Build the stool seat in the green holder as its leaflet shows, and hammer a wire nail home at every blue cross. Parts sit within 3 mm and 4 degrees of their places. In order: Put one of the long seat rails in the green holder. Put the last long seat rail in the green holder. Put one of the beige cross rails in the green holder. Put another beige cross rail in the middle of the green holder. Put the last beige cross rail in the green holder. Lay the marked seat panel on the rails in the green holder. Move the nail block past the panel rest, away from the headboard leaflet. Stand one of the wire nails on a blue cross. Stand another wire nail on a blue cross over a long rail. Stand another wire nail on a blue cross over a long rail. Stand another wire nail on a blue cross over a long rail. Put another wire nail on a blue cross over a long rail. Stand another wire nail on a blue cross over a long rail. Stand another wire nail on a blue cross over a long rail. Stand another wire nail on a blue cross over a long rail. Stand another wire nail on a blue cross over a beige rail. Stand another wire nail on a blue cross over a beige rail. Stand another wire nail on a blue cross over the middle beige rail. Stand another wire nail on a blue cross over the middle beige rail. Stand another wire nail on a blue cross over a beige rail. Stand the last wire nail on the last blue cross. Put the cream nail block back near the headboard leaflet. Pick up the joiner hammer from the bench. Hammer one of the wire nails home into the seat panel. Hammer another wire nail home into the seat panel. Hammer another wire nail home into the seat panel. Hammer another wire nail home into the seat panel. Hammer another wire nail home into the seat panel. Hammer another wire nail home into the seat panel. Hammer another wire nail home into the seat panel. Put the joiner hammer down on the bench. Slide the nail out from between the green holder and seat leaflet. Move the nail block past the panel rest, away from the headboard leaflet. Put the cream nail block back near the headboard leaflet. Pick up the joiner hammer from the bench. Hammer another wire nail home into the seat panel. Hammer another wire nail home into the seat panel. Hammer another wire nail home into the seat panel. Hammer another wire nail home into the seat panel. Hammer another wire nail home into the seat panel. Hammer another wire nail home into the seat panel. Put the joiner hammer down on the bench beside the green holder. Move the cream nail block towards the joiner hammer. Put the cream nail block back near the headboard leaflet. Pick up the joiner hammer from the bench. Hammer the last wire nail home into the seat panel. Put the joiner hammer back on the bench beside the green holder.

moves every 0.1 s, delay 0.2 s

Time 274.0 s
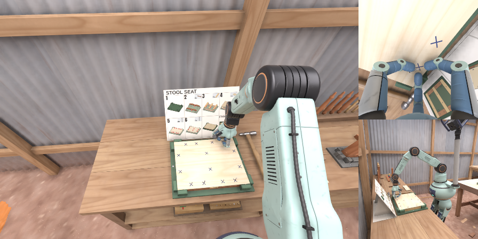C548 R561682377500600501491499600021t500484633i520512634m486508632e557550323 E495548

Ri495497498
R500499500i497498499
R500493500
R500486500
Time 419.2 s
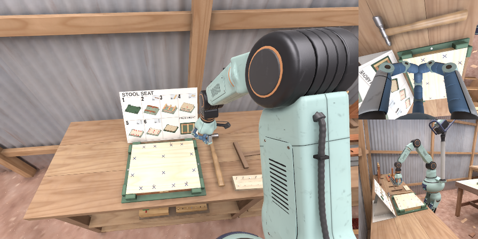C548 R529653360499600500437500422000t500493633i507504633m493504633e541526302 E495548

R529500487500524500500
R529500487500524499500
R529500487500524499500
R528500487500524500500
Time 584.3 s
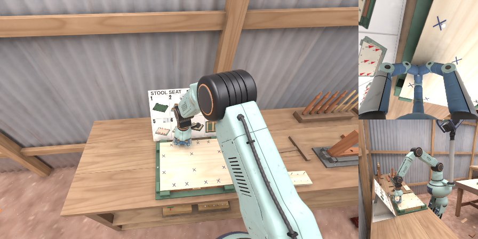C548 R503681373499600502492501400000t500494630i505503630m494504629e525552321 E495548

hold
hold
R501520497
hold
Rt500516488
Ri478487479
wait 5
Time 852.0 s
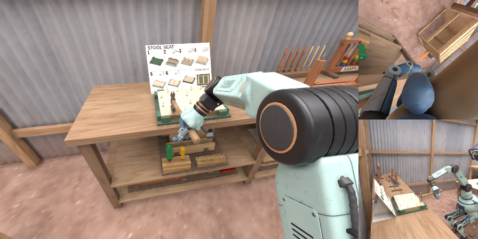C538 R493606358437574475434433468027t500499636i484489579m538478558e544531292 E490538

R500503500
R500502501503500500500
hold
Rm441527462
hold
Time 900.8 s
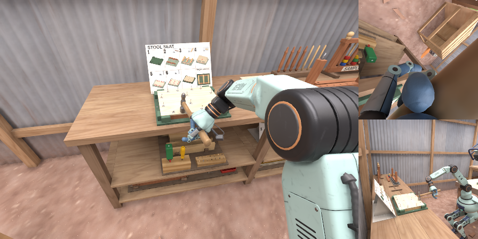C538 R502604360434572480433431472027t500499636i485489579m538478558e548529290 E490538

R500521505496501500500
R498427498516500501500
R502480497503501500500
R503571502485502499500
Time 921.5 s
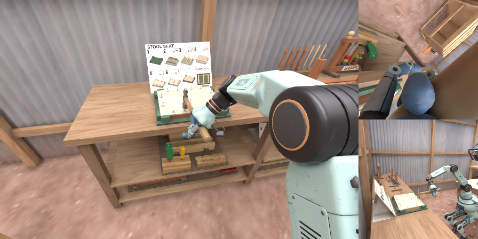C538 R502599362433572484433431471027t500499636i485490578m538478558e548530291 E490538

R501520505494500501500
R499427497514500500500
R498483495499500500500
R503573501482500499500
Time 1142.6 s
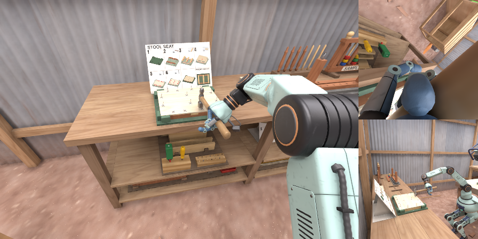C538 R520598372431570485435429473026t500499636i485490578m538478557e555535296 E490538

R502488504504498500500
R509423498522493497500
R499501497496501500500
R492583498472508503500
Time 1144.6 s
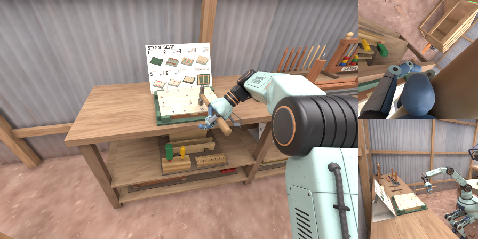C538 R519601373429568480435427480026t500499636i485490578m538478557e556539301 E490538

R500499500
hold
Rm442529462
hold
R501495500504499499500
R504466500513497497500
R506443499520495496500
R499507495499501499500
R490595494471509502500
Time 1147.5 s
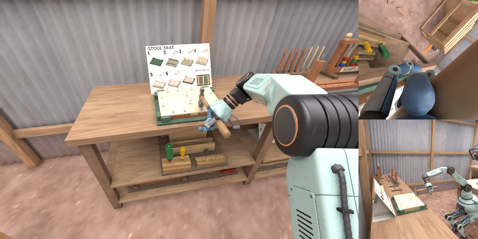C538 R518609372429568479434426485026t500499636i485490577m538478559e555540302 E490538

R491577495471508504500
R493563502479506503500
R506467505510497499500m442529461
R505455501506495500500
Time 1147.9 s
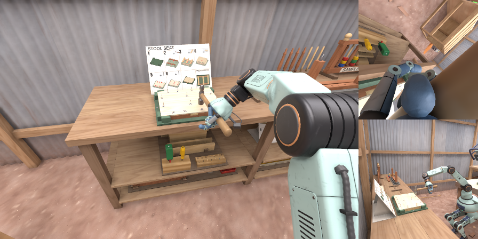C538 R518608372429567479434426485026t500499636i485490577m538478558e555540303 E490538

R502484502499498500500
R499508501495501501500
R499509500497501501500
R500503499499501500500
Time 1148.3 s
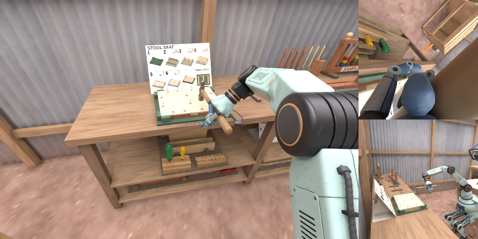C538 R520599373431570483434429476026t500499636i485490578m538478557e555536299 E490538

R500500500500500500500
hold
hold
hold
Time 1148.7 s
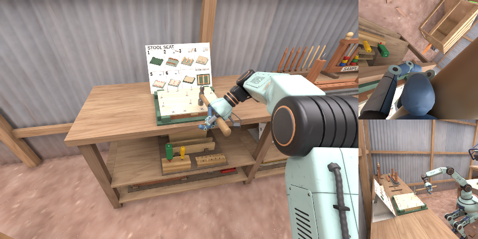C538 R519602373430569480434427481026t500499636i485490578m538478557e556539301 E490538

R501498500
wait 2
R505462500515496498500
R507443498521494496500
R498514494497502499500
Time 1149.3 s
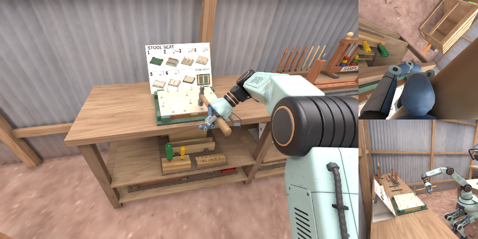C538 R519602373430568479434427481026t500499636i485490578m538478557e556539301 E490538

R488597495471510503500
R496538502490503501500
R511424502524493496500
R503464499505497500500
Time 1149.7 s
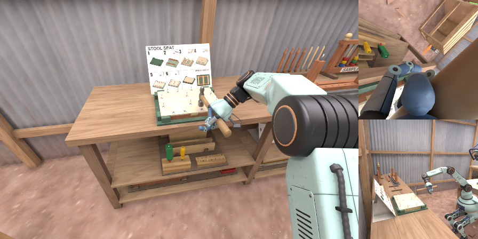C538 R518608372429567478434426486026t500499636i485490577m538478560e555541303 E490538

R492574495473508503500
R493554501481505502500
R508433505520493498500
R505447498510494499500
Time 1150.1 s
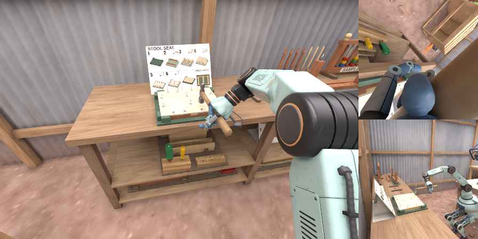C538 R519608372430568479433427484026t500499636i485490577m538478558e555540302 E490538

R494554495478505502500
R492569500476506503500
R505459504513495499500
R508434497516493498500
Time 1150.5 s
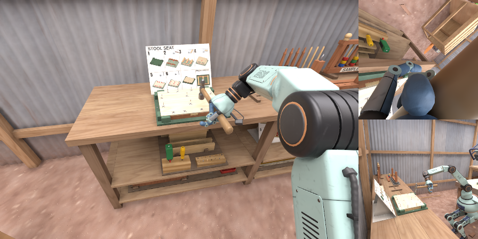C537 R520596373432572486433431473026t500499636i485490578m538478557e555538302 E490538

R497526496487503502500
R491577498473508504500m442528463
R502485504504498500500
R510426499520493496500
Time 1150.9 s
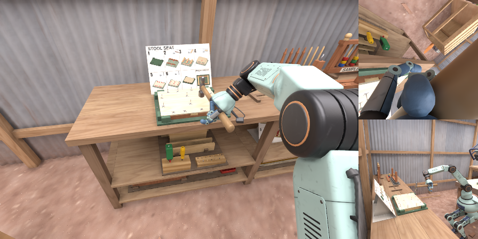C537 R520601372431570482433429478026t500499636i485490578m538478557e555537300 E490538

R499504498493501501500
R490581497471508504500
R499511503495500501500
R511421500523492496500
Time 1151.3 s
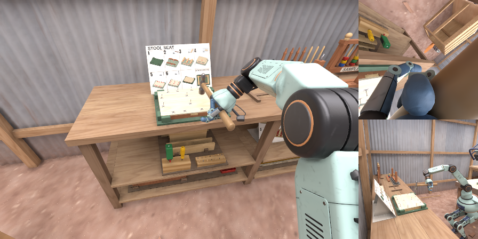C538 R521592373432573488433433468026t500499636i485490578m538478557e555535298 E490538

R501482499499498500500
R491580495470508504500
R496534502488503502500
R510423502523493497500
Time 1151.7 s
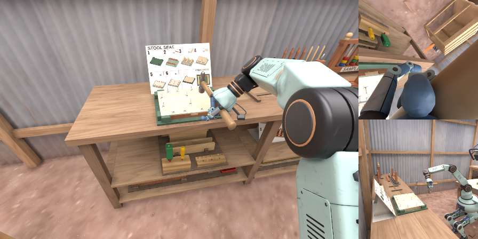C537 R520595373432572486433432472026t500499636i485490578m538478556e555534298 E490538

R503463499505496500500
R492571495473507503500
R494553501481505502500
R508434504520494498500
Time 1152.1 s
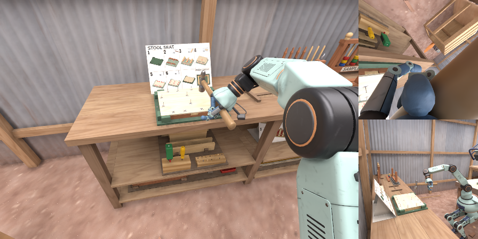C537 R521593373432572487433432469026t500499636i485490578m538478557e555533297 E490538

R505446498510494499500
R494553495479505502500
R492569500477507503500
R505458504513496499500
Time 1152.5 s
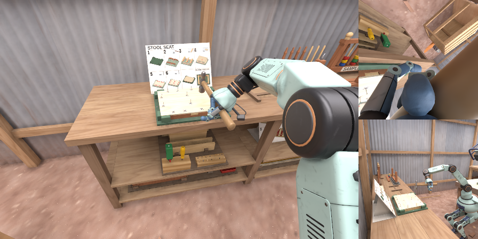C538 R521591373432573489433433467026t500499636i485490577m538478557e555532295 E490538

R508434498515493498500
R497526496487503501500
R491577498474508503500
R502485504505498500500
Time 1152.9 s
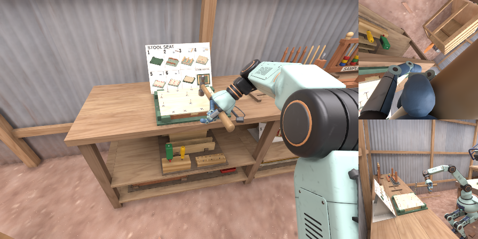C538 R521592373432573488433433469026t500499636i485490578m538478557e555532296 E490538

R510426499520492497500
R499503498494500501500
R490581497471508503500
R499512503495501501500
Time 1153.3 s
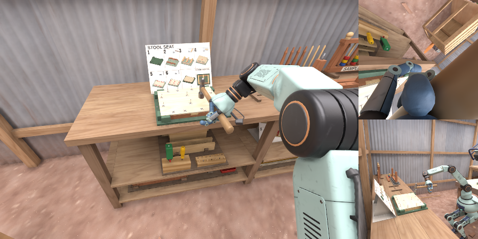C538 R521592372432573488433433468026t500499636i485490578m538478557e555532295 E490538

R511421500523492497500m442529461
R501482499500498501500
R491580496471509503500
R496534502488503502500
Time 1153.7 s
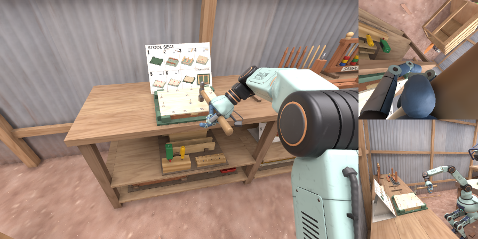C538 R521593372432573488433432468026t500499636i485490578m538478556e555532295 E490538

R511423502523492497500
R504463499505496499500
R491573495473508503500
R491570502476507504500
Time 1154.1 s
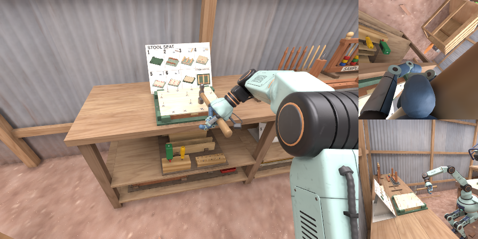C538 R521594372432572487434432469026t500499636i485490578m538478556e555533295 E490538

R504475505507497500500
R506455501506495499500
R503480502501499500500
R500507501495501501500
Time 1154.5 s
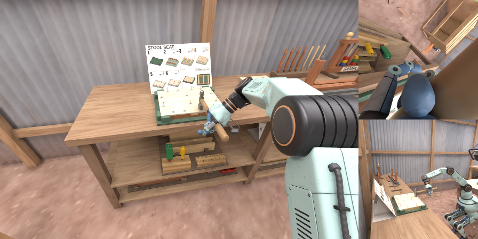C538 R519608372430570482433428481026t500499636i485490578m538478557e555537299 E490538

R499509500496501501500
R499504500
R500500499501500500500
hold
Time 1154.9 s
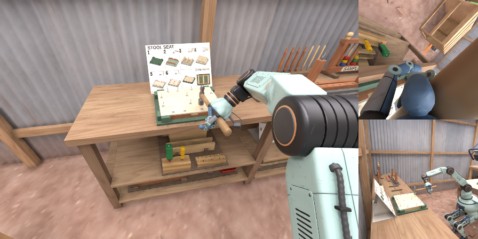C538 R520602372430569481434428480026t500499636i485490578m538478557e556538300 E490538

hold
Rm442528463
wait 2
R504461501515496498500
R507441500522493497500
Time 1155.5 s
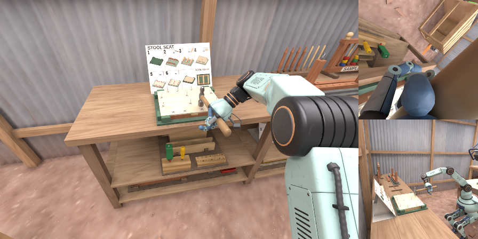C538 R520603372430569480434427481026t500499636i485490578m538478557e556539301 E490538

R498513495498501500500
R488597495471510503500
R495537502490503501500
R511423502525493496500
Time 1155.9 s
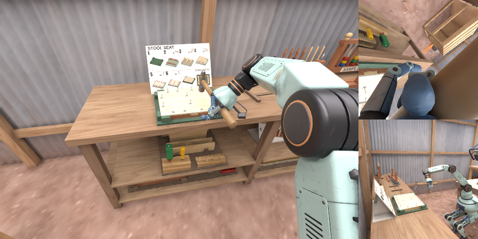C537 R520595373432571484434430472026t500499636i485490578m538478557e555535299 E490538

R503464499506496500500
R492571496474507503500
R494554501481505502500
R508434504520493498500
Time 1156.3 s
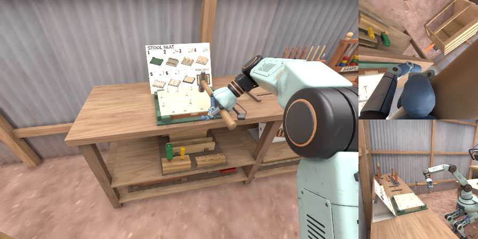C537 R521593373432572488434432469026t500499636i485490578m538478556e555533297 E490538

R505446498511494499500
R494553496479506502500
R492569500477507503500
R505460504512495499500
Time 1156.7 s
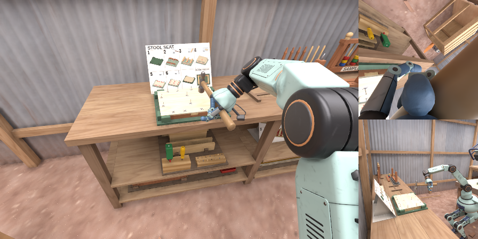C538 R521592373432573488433433468026t500499636i485490578m538478557e555532296 E490538

R508433497515493498500
R497527496487503502500
R491577498474508503500
R501487504504498500500
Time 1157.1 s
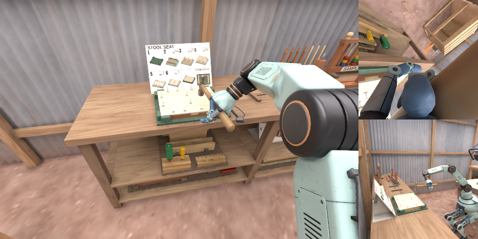C538 R520594373432572487434432469026t500499636i485490578m538478556e555532295 E490538

R510425499521492497500
R499503498494501501500
R490581497471509503500
R499511503495500501500
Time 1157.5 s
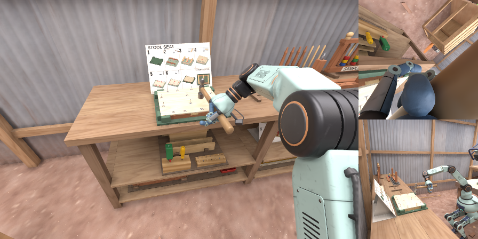C538 R521593373432572488434432467026t500499636i485490578m538478557e555532295 E490538

R512421500523492496500i529524443
R501482499500499500500
R490581496471509504500
R496534502488503502500
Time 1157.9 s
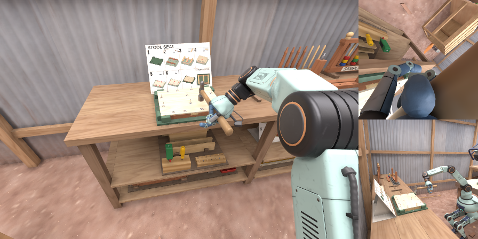C538 R521593372432573488434433467026t500499636i485490578m538478556e555532295 E490538

R511421502524492497500m442529461
R503462499505495500500
R491571496473507503500
R492570502476507503500
